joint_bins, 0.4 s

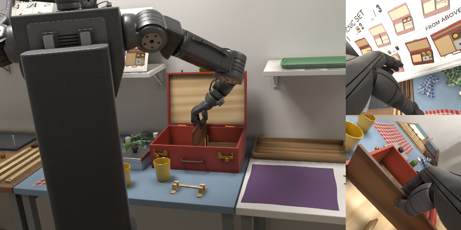R joints 29 59 -47 64 -64 62 82, 461 -395 944, 5 6 -100, 26 96 7, 0, tips 13 31 104, 18 43 106, 3 42 105, -10 40 103, -23 39 92. L joints 122 12 -110 88 86 -69 77, 569 -24 1327, 0 0 -100, -100 0 0, 81, tips 13 10 103, 18 -89 104, 3 -90 105, -11 -90 102, -24 -88 86. Torso joints 924. Base. Camera -1032 -159 1468, 95 -8 -29, -11 -99 -8

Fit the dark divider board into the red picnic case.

128 125 128 124 128 127 125 0 128 128 128 128 128 128 128 125 126 128 128 128 128 128 128 128 128 128 128 128 128 128 255 128 128 128 128 128 128 128 128 128 128 128 128 128 128 128 128 128 128 128
